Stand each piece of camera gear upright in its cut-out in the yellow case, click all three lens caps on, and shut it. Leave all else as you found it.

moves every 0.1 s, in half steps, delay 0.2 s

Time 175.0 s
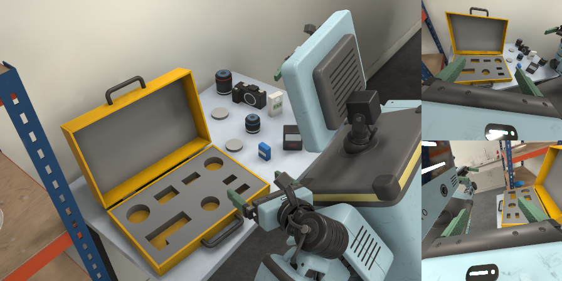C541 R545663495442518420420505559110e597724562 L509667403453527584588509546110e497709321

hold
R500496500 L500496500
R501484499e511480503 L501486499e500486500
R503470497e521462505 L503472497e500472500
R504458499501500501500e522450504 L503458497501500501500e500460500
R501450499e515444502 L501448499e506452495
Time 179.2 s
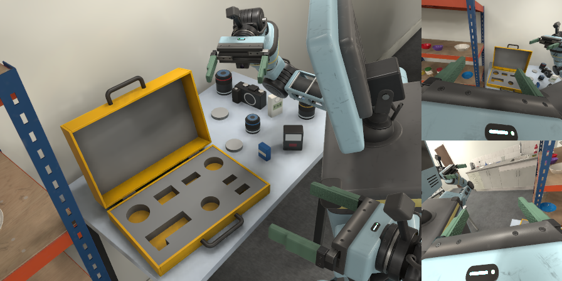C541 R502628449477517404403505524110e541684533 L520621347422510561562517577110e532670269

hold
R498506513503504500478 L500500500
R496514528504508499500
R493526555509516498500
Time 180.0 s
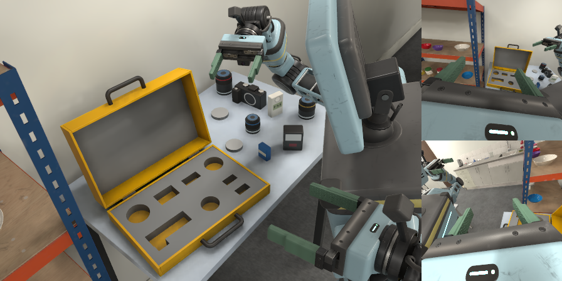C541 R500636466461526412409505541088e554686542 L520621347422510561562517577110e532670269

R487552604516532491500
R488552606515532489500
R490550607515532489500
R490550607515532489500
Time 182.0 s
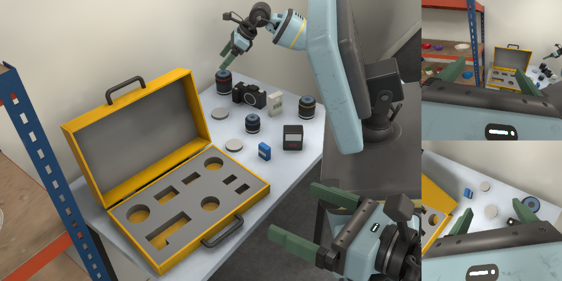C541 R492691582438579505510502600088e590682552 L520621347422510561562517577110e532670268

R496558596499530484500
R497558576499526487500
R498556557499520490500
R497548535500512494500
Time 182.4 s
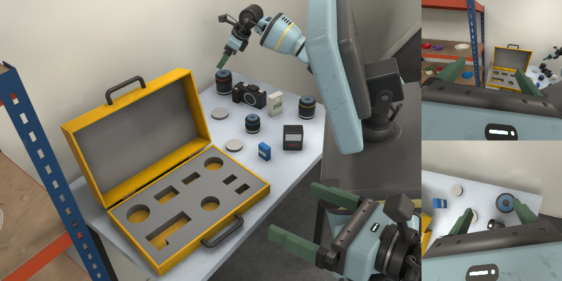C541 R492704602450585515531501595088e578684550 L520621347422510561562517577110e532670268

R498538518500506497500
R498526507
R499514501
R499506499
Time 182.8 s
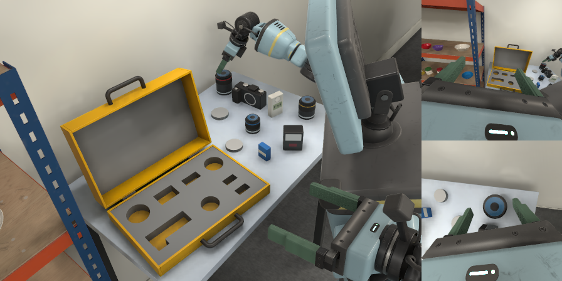C541 R492712608453587518537501593088e574686549 L520621347422510561562517577110e532670268

R499502499
hold
hold
R497508503
R494520505
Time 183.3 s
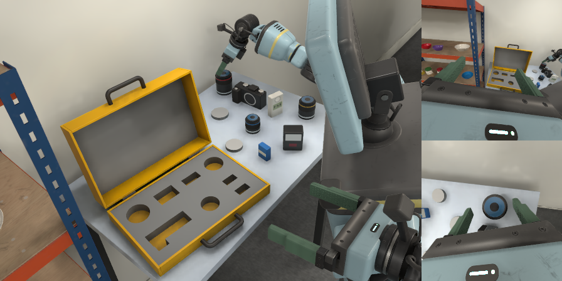C541 R492713607453587518537501593088e574686549 L520621347422510561562517577110e532670268

R495534507
R497544506501500501490
R499542501
R500532500
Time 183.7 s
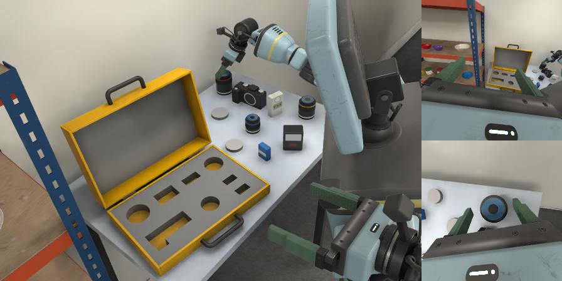C541 R491720609453586518537500593083e574688549 L520621347422510561562517577110e532670268

R500518500
R500510500500500500460
R500504500500500500460
R500504500499500499460
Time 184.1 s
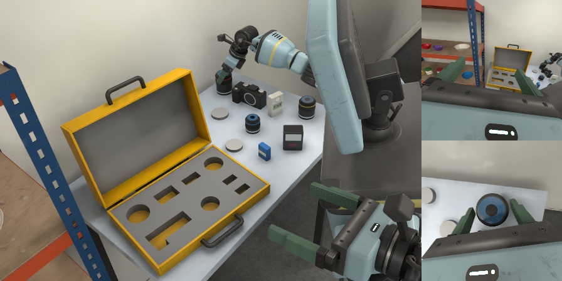C541 R491725609453586519537500593067e574690548 L520621347422510561562517577110e532670268

R499504499499500499490
R499504499500500500490
R501504499500500500490
R500504500
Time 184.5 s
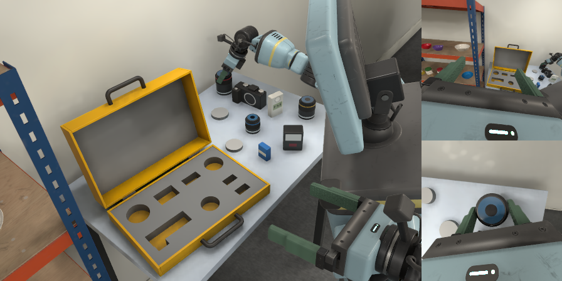C541 R491725609452586519537500593067e574690548 L520621347422510561562517577110e532670269

hold
hold
R500492500
R500474497
R500442494
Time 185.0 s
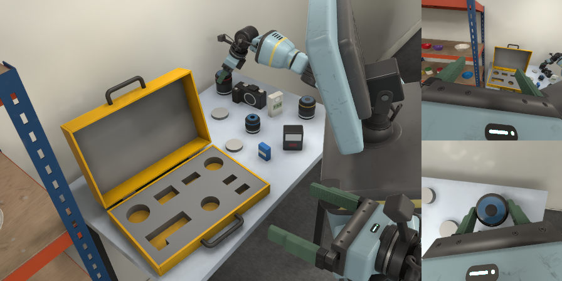C541 R491725609453586519537500593067e574690548 L520621347422510561562517577110e532670268

R501418486
R504408466500496500500
R504414445500494500500
R506434421500494500500
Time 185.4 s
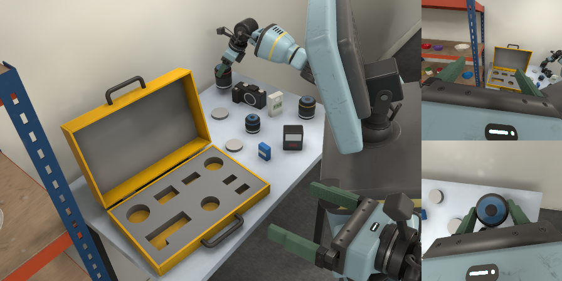C541 R491712606453586518537500593067e575685550 L520621347422510561562517577110e532670268

R507458404500492500500
R509480394500490500500
R507494390500490500500
R509500389499490501500
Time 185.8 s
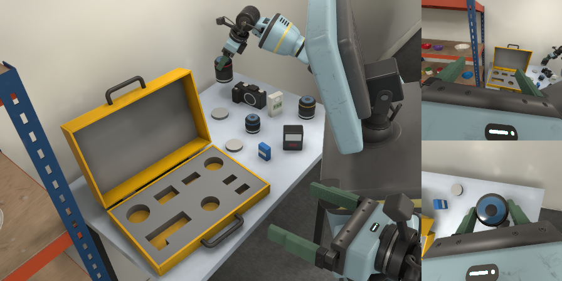C541 R492699589452586516532500595067e585683551 L520621347422510561562517577110e532670268

R507500390499490501500
R509500389499490499500e521498499
R508500387499492499500
R506500388499492501500
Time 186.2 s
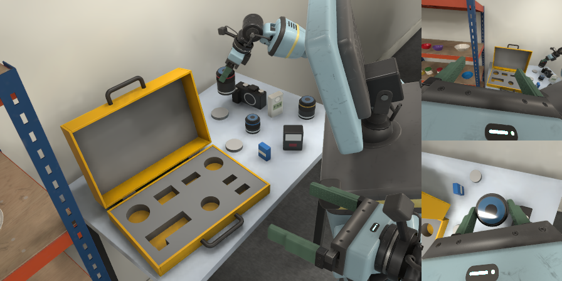C541 R494699565451586513525500597067e593681552 L520621347422510561562517577110e532670269

R507502390499490501500
R507498390499490501500
R506498388499490499500
R496500389499490499500
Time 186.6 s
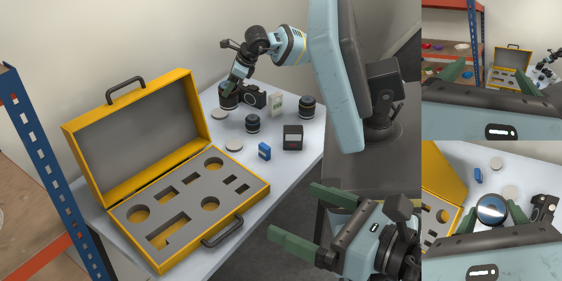C541 R496699541450586510519500598067e592683552 L520621347422510561562517577110e531670269

R486500390500488500500
R472500393499488501500
R462498396499488501500
R449498403500488500500
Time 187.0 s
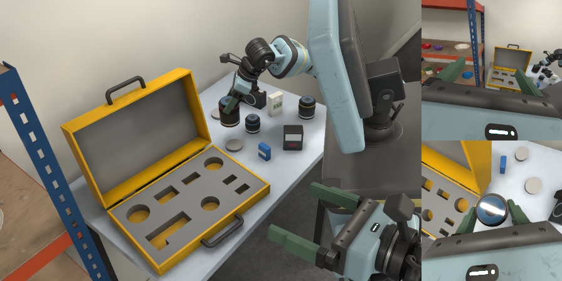C541 R494699517450586506511500599067e577691548 L520621347421510561562517577110e532670269

R440498408500486500500e402502465
R433498412499486501500e408492462
R431498416499488501500
R430498418500488500500
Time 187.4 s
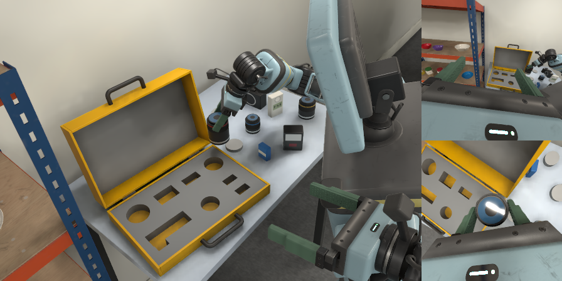C541 R483699497450586501501500600067e555693540 L520621347421510561562517577110e532670269

R430498418501486501500
R431498416499486501500
R433498418499488501500
R438498427500488500500
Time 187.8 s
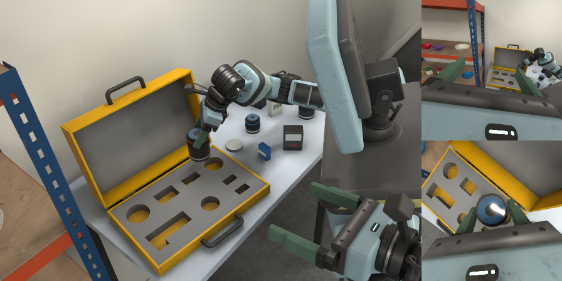C541 R467699478450586496491500600067e537693527 L520621347421510561562517577110e532670268

R446498438500490500500
R458498454499492501500
R472500466
R482498481499498501500
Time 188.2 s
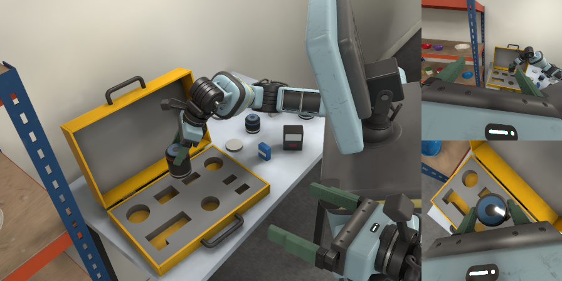C541 R454699463451587492483500599067e526691516 L520621347421510561562517577110e532670268

R491498490501498501500
hold
R500502500
hold
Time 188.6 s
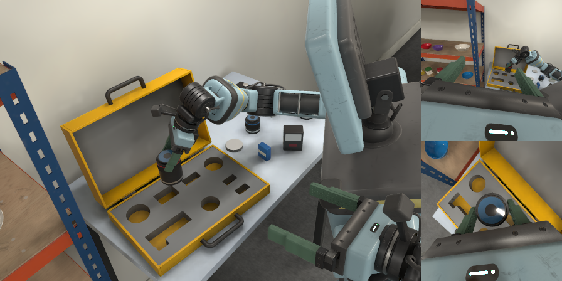C541 R451699459450586491481500598067e524690513 L520621347422510561562517577110e532670269

hold
hold
R490498493
R475498482
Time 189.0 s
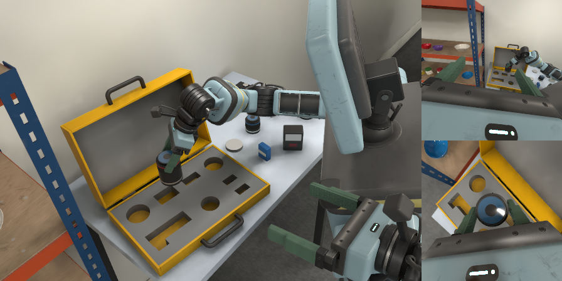C541 R451699459450586491481500598067e524691513 L520621347422510561562517577110e532670269

R455498466499500499500
R435500453
R422508444
R420520443
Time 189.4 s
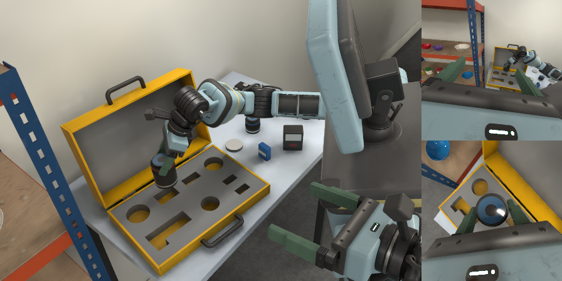C541 R443699454451587490481501598067e518688505 L520621347421510561562517577110e532670269

R433536450
R449546465499500501500
R471548480
R488540492
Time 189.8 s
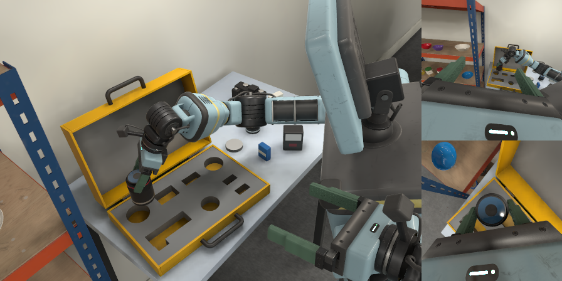C541 R428705443451587490481501598067e513686491 L520621347421510561562517577110e532670268

R497526497
R500514500
R500506500
R500502500
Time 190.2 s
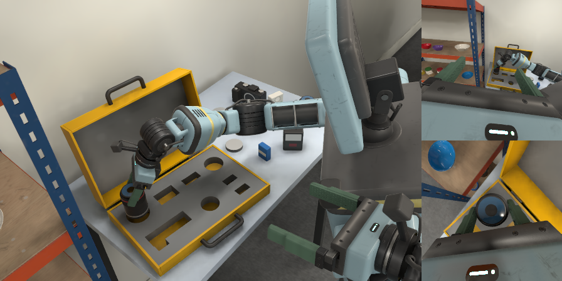C541 R425713441451586489481501598067e513689489 L520621347422510561562517577110e532670269

hold
hold
hold
R501504499
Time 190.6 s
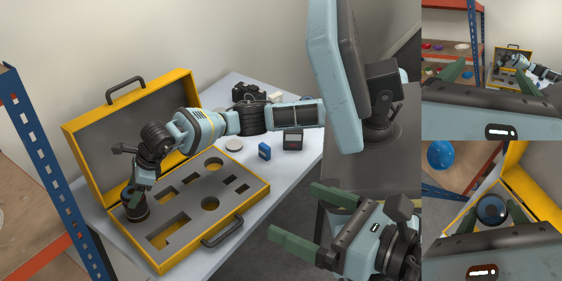C541 R425714441451586489481501598067e513689489 L520621347422510561562517577110e532670269

R501508499
R500512500
R500512500
R500518500
R500522500
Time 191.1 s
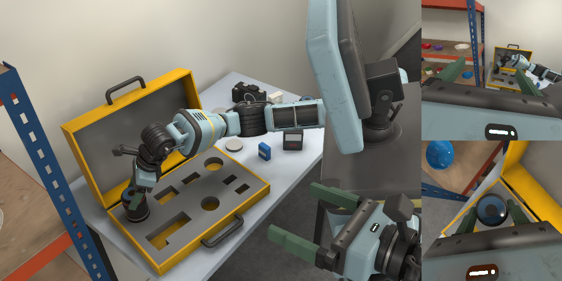C541 R425716441451586489481501598067e513690489 L520621347422510561562517577110e532670269

R500526500
R501524499
R501516499
R500508500
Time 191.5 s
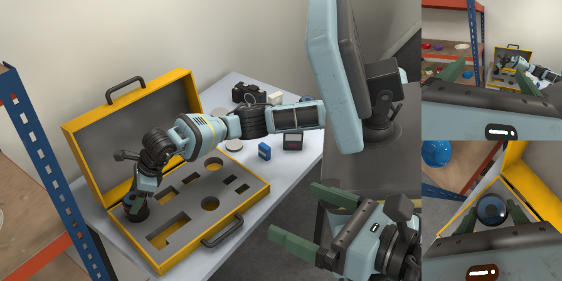C541 R425721441451586490481501598067e514693489 L520621347422510561562517577110e532670269

R500504500
hold
hold
R500506500501500499510
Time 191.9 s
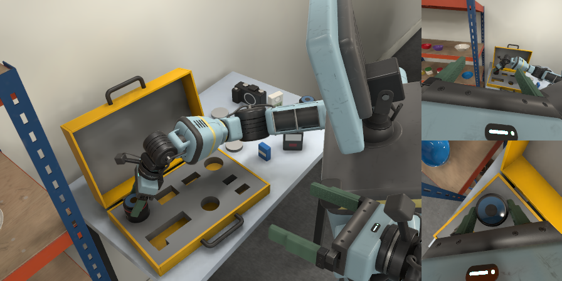C541 R425722441450586490481501598067e514693489 L520621347422510561562517577110e532670269

R500506500500500500508
hold
hold
R500496500
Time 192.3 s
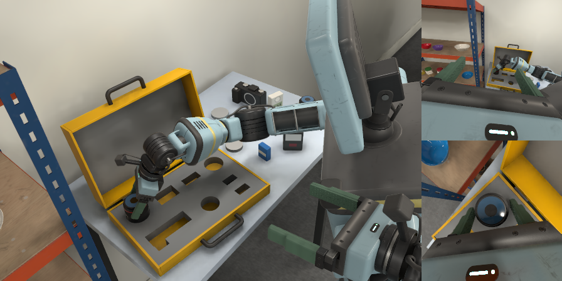C541 R425723441450586490481501598075e514694489 L520621347422510561562517577110e532670269

R500486500
R500472500
R503446503
R512426508501498499500
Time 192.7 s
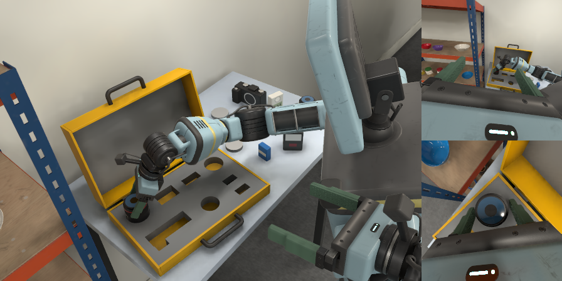C541 R425721441450586490481501598075e514692489 L520621347422510561562517577110e532670269

R536426524501494499500
R561442542499488499488e521500562
R577470557499486499500
R585490563500486497500
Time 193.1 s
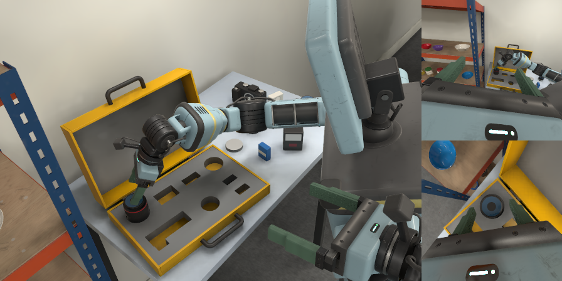C541 R430707444451586489478500598074e515688497 L520621346422510561562517577110e531670269

R588504563502484496500
R589502562500484497500
R589504562500484497500
R591502563500484497500
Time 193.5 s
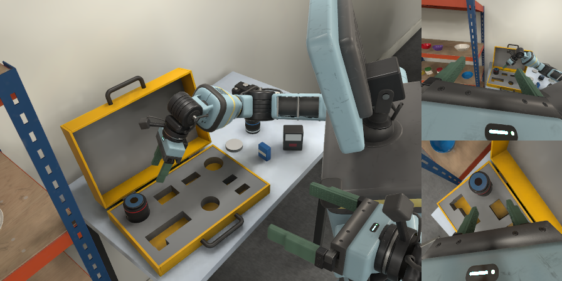C541 R448704457453587483467501595063e526693515 L520621347422510561562517577110e531670269

R591502563500484497500
R589502562501484499500
R589502562501484499500
R591502563502484496500
